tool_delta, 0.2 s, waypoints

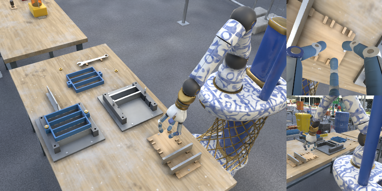R 162 943 787, -29 94 -16, -52 -2 85, 37, tips 0 -26 147, 22 13 147, -23 13 146. Base. Camera 1031, 4 68 73, 100 -5 0

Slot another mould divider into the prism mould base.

R495449505502500499501t500500500i500500500m500500500 B500500500
